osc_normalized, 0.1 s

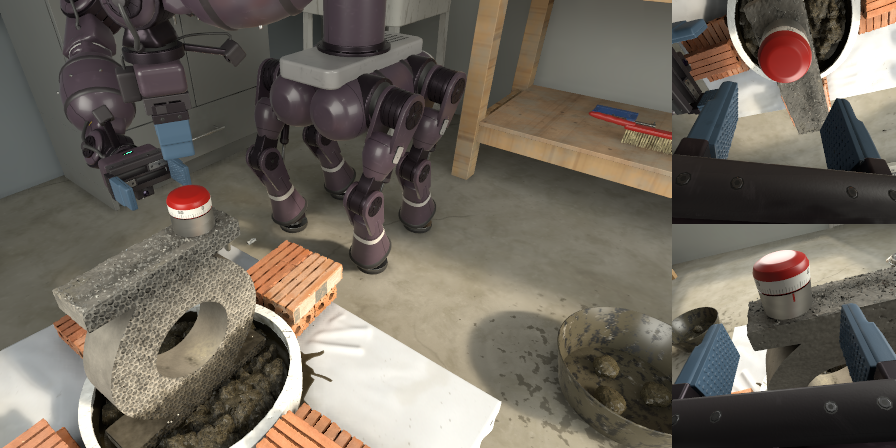R 725 138 380, 7 100 -1, 100 -7 0, 84. L 733 235 496, 0 0 -100, 45 89 0, 70. Camera 1028 761 748, -63 -52 -58, -64 77 0

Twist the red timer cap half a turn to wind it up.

[0.000, 0.000, 0.000, 0.000, 0.000, 0.000, -0.80, 0.000, 0.000, 0.000, 0.000, 0.000, 0.000, -0.48]
